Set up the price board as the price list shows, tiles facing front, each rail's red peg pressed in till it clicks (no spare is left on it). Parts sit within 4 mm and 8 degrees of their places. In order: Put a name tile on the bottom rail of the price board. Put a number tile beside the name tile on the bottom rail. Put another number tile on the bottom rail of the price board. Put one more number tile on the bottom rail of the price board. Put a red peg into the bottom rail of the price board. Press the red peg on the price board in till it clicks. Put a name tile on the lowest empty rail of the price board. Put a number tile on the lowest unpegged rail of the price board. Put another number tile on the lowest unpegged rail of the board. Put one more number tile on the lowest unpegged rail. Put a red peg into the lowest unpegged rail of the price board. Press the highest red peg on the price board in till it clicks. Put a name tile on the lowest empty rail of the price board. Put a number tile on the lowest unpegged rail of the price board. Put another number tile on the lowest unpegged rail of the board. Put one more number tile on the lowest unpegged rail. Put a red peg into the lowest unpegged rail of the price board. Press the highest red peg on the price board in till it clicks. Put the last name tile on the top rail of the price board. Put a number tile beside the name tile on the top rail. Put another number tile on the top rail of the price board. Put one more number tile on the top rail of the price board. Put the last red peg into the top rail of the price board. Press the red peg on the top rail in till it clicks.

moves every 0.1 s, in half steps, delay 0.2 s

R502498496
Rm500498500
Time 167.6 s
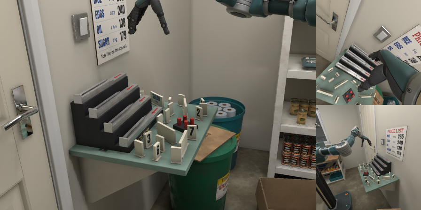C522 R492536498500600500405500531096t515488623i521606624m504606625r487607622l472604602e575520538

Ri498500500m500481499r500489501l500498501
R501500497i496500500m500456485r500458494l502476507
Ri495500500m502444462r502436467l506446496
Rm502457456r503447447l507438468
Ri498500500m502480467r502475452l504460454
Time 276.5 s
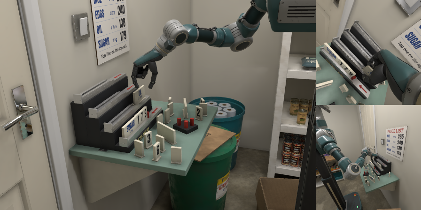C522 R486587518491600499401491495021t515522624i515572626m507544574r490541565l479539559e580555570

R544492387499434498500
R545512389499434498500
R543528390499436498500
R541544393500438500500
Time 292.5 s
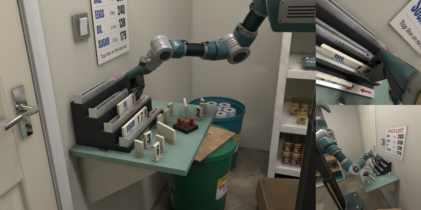C522 R474603533494600503411494546002t515533624i517556626m506545563r490543556l478542551e574566555

R502490499t500488500i499514500r500498506l500499503
R502476499t500492500m500499508r500499505l501498506
R505462501500494500500i499507500r500499503
R515452505500468500500r500500502l500500503e514470550
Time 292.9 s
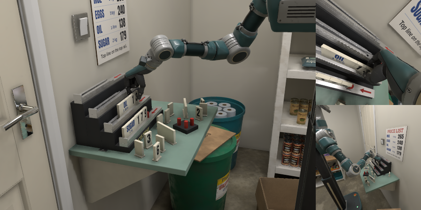C522 R474602533494600503411494546016t515524624i516567626m506544566r490541560l478540554e574565555

R525452510500440500500m500500502r500500502l500500502e533450578
R533460515500424500500m500500502r500500502l500500502e543436591
R536468513500418500500m500500502r500500502
R536472513500414500500m500500502r500500502
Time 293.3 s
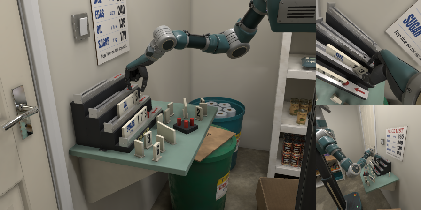C522 R477593534494600502402494520020t515522624i515571626m506543571r490541563l478540558e580557568

R533470512500414500500m500500502
R533470515498416501500
R534474514498416501500r500499501
R534480514498416501500
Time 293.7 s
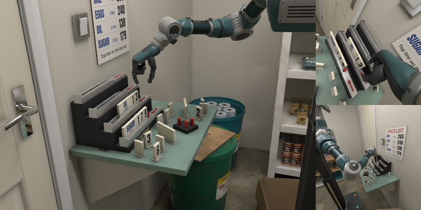C522 R484587537494600499408494462020t515522624i515572626m506543574r490541565l478539559e585542581

R533488512497416499500
R532502514497414499500
R532516514499414498500
R533530512500416500500
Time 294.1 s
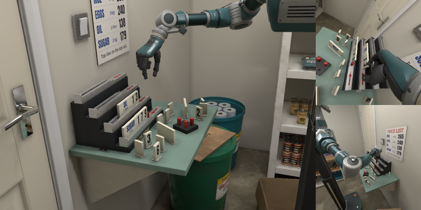C522 R491584541496600495444494417020t515522624i515572626m506543574r490540566l478539559e582537584

R533538512500416500500
R535546511500416500500
R533548512500416500500
R533550512502416499500
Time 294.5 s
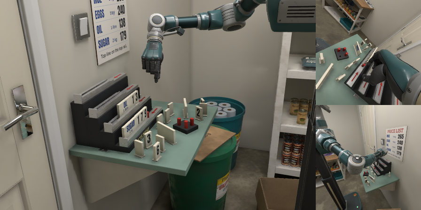C522 R498591544498600493501493400020t515522624i515572626m506543574r490540566l478539559e573539580

R533548512502416499500
R533550512502416499500
R532552511502420499500
R523550507502442499500
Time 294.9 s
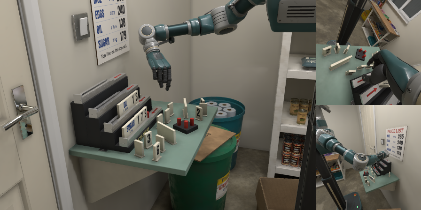C522 R504601547502600494557493418020t515522624i515572626m506543574r490540566l478539559e564541574

R514546503502468499500
R507530500502486499500
hold
hold
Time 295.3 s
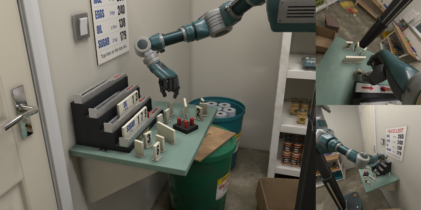C522 R508611549505600496582493443020t515522624i515572626m506543574r490540566l478539559e560543570

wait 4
R501498497
hold
R501498497
hold
hold
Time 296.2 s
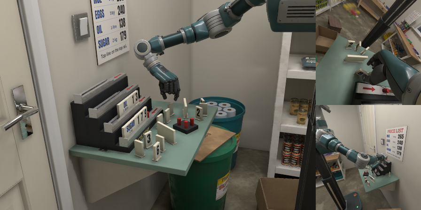C522 R508612549505600496582493444020t515522624i515572626m506543574r490540566l478539559e560543570

R501512497t500505500i500493499
R501526497498500501500
R502540496i500494500
R501544497500500500500t500504500i500496500
R501536497t500504500i500496500
R501524497t500504500i500495500
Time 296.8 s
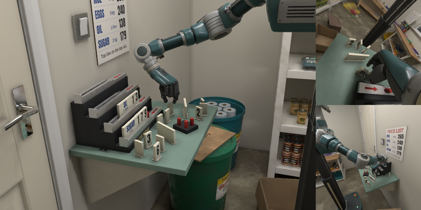C522 R508618548505600495582493444012t515527624i515565625m506543574r490540566l478539559e558546567

R502512499t500504500i500495500
Rt500504500i501495500
Rt500504500i501495500
Rt500504500i501495500
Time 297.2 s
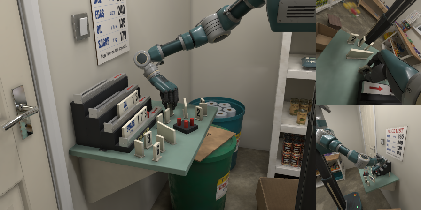C522 R508622548505600495582493444005t515531624i516560626m506543574r490540566l478539559e557547566

Rt499504500i500495500
Rt500501500i500498500
Rt500504498i500495498m500500499
R502496496t501509497i501491496m500500497r500500497l501500498
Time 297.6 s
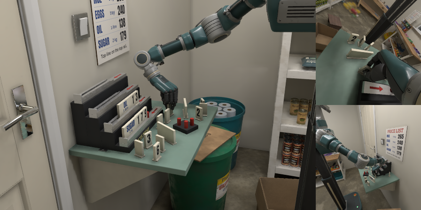C522 R508622548505600495582493444000t515535625i516556626m506543574r490540566l478539559e557547566

R502480496t501512496i502489495e499488510
R501462497500504500500i502490496m500500497r500500497l501500497
R498446497500522500500m500500497r500500497
R497442490500546500500m500500497l501500498
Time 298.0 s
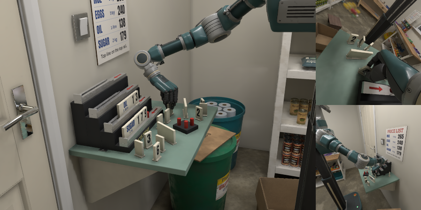C522 R508620548505600495582493443000t515535624i516554625m506543572r490540563l479540557e558545568

R493454488500566500500m500500497r500500497l500500498
R492472486500576500500
R492482486498580501500m500500497r500501497l500500498
R492482486498580501500
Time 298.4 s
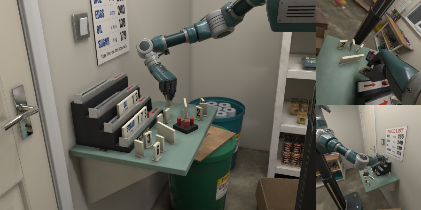C522 R507610547503600494558493419000t515535624i517554625m506543568r490540560l479540555e567544574

R493482485498580501500t502511497m500500497r500501497l500501498e569498528
R492482484500582500500e570492527
R489482486500582500500m500501498r500501498l500501498e568492524
R483484487498582501500e564492520
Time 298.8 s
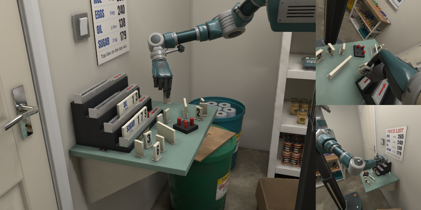C522 R505607544499600492505493400000t515535624i517554625m506544565r490541558l479540553e581544579

R478484490499582503500e554490516
R473482491501582502500m500501499r499502499l500501499
R467482492500580500500
R462484495498580501500
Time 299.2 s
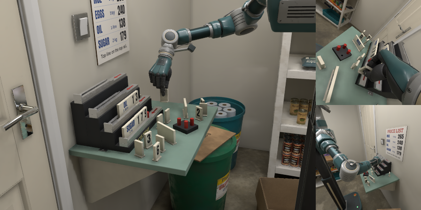C522 R501603543495600494449492414000t515536624i517555625m506545564r490542556l478541551e592542583

R456484496499582503500
R454482498501582502500e502538476
R455482495500582500500
R454482498500582500500
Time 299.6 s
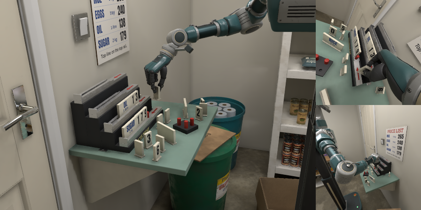C522 R492600542492600497411491455000t515536624i517555625m506545563r490543555l478542550e594545581

R452482499501584502500
R455486499501580502500
R467502496502562499500
R480516498502542499500
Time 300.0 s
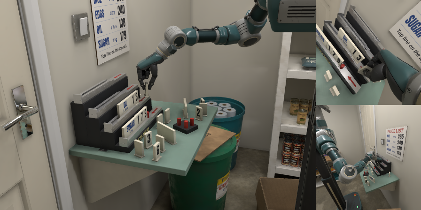C522 R482596543490600501401490511000t515536624i517555625m506545563r490543556l478542550e587559568

R492516498502522499500
hold
hold
hold
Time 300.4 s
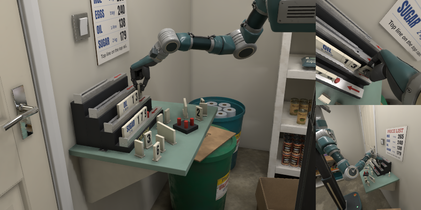C522 R478598543491600503407491536000t515536624i517555625m506545563r490543556l478542550e583563562

hold
R499508498498504497500
R497516495495506496500
R492518484494508494500
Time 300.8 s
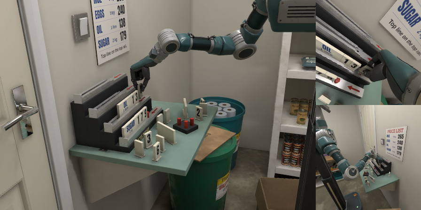C522 R478599543492600503407492537000t515536624i517555625m506545563r490543556l478542550e583563561

R488514470495508496500
R485508460498504497500
R486504457501502497500
R488500465503500498500
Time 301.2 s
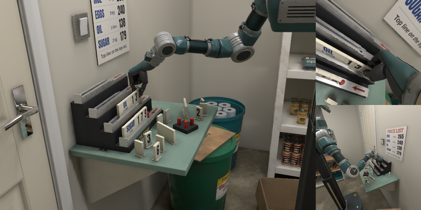C522 R476602538496600500409496541000t515536624i517555625m506545563r490543556l478542550e579566557

R494502478506500499500
R498502489
hold
hold
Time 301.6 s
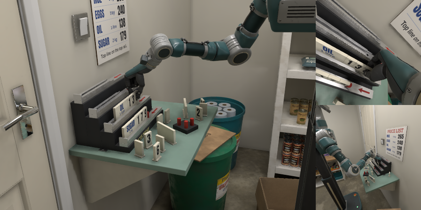C522 R474602533497600503409496541000t515536624i517555625m506545563r490543556l478542550e575567553

Rt502509497i501493497
R501502495t500503499i500497499
Rt500499500i500501500
Rt500498500i500501500
R501500497t500498500i500502500
Rt501497500i500502500
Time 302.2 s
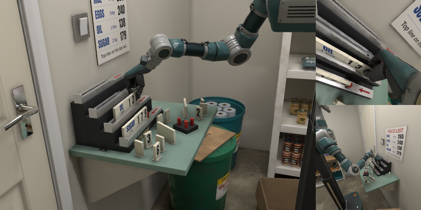C522 R474603533497600503409496541001t515535624i516556625m506545563r490543556l478542550e575567553

R501496497t500495500i499507500m500500502r500499501l500499501
R501490497t500493500i499509500r500499502l501497503
R502478499i499508500m500499504r500498506l500499504
R502462499i499505500m500498507r500499504l501498504
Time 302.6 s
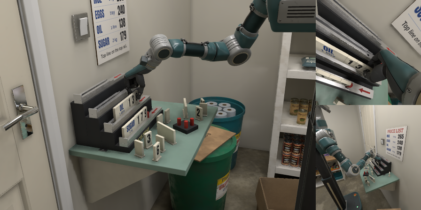C522 R474603533497600503409496541007t515531624i516560625m506545564r490543556l478541551e575567553

R504442500r500499507l501500505
R511432495500494500500m500501504
R541456482501476502500m500500502r500499505l501500504e529484536
R576492470503458505500m500500502r500500502l500500502e572486552
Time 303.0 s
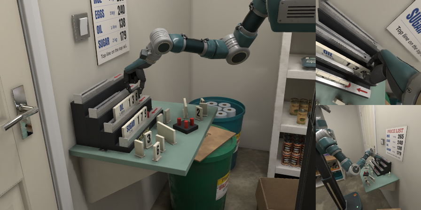C522 R474594533496600503409496541014t515526624i515567625m507543571r490541563l479539557e573565555

R598528461501446506500m500500502e605484558
R606548459500442507500m500500502e611476556
R605558457499440505500
R603558458499440505500
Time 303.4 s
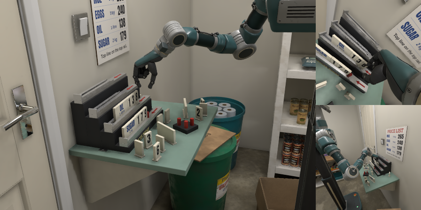C522 R489593528492600502401492512014t515526624i515567625m507544573r490540566l478539559e592561566

R597558460497442507500
R590558464497448507500
R563554476498464504500
R532546487498482501500
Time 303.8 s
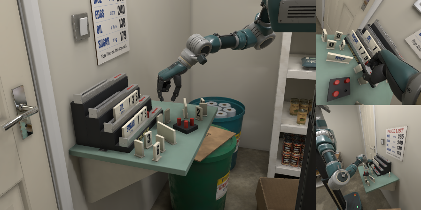C522 R510605519487599497405487471014t515526624i515567625m507544574r490541566l478539559e608552575

R510528494
R504510495500498500500
hold
hold
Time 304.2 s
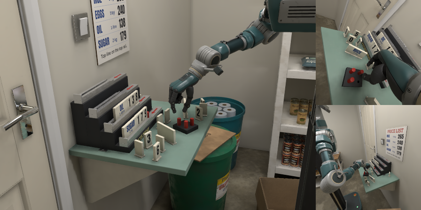C522 R516613517487599495410486460014t515526624i515567625m507544574r490541566l478539559e610551575

hold
R499512498
R496526498497500499500
R498540497
R499542498
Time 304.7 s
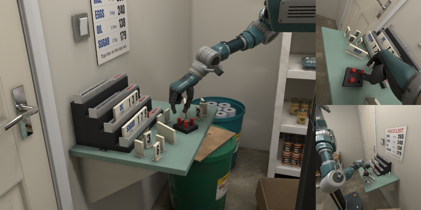C522 R516615517487599495410486459014t515526624i515567625m507544574r490541566l478539559e610552575

R501536497
R501524497
R501512497
hold
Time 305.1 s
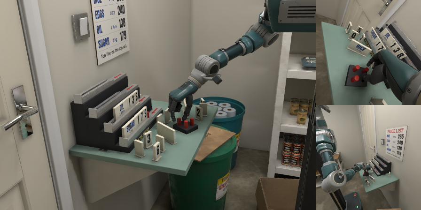C522 R515622517487599494410485459014t515526624i515567625m507544574r490541566l478539559e609555573

hold
R502500499
Rt500502500i500498500
Rt500504500i500495500
hold
Rt500504500i500495500
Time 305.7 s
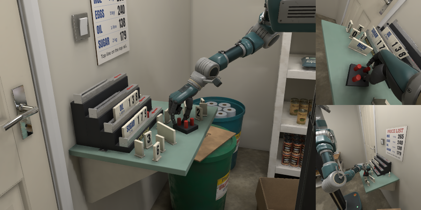C522 R515623517487599494410486460012t515528624i515566625m507544574r490541566l478539559e609555572

Rt500503500i501495500
Rt500503500i501495500
Rt500503500i501495500
Rt500499500i500499500
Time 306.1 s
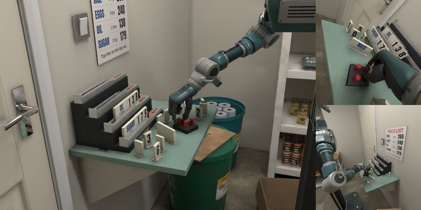C522 R515623517487599494410486460005t515531624i516560626m507544574r490541566l478539559e609555572

Rt500504499i500496498
Rt501508498i501492497m500500497r500500497l501500498
Rt501512496i501490496
Rm500500497r500500497l501501497
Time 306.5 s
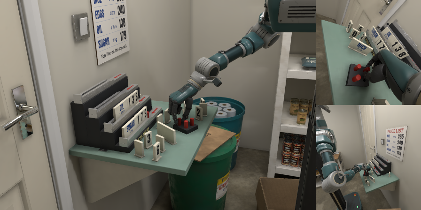C522 R515623517487599494410486460004t515532624i516558625m507544574r490541565l478539559e609555572

R501496497t501511497i502490497m500500497r500500497
R501480497m500500497l501500498
R496460500m500500497r500500497l500500498
R473440514500506500500m500500497l500500498
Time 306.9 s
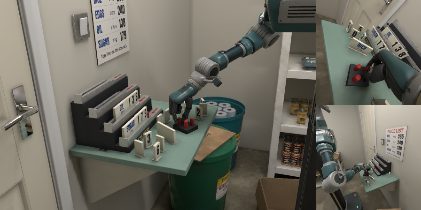C522 R515622517487599494410486460003t515533624i516558625m507544569r490541562l479540556e609554573

R446430531502512499500
R425428546502516499500m500500497r500501497l500501498
R415432552501518497500
R411434554501520497500m500500497l500501498
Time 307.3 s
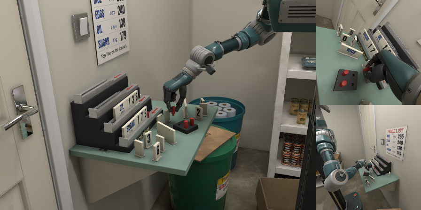C522 R506609523487599495407486466003t515533624i517558625m507544566r490541559l479540554e604551576

R412434551502520499500
R414436550502520499500m500501498r500501499l500501499
R416444551502520499500
R435482539500516500500
